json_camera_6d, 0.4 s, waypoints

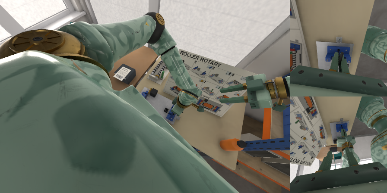R 326 -4 426, -62 15 77, -35 82 -44, 41. L 185 88 615, -1 48 88, -64 67 -37, 4. Base. Head 50 62. Camera 663, 0 -47 -88
{"right": {"position": [0.326, -0.004, 0.426], "rotation": [0.705, 0.544, 0.455, -0.350, 0.825, -0.444], "gripper": 0.041}, "left": {"position": [0.185, 0.088, 0.615], "rotation": [0.764, 0.572, -0.299, -0.645, 0.667, -0.373], "gripper": 0.004}, "base": [0.000, 0.000, 0.000], "head": [0.876, 1.082]}

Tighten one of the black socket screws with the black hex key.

{"right": {"position": [0.326, -0.004, 0.426], "rotation": [0.707, 0.539, 0.458, -0.343, 0.827, -0.445], "gripper": 0.041}, "left": {"position": [0.186, 0.089, 0.616], "rotation": [0.544, 0.738, -0.399, -0.839, 0.474, -0.267], "gripper": 0.000}, "base": [0.000, 0.000, 0.000], "head": [0.876, 1.081]}
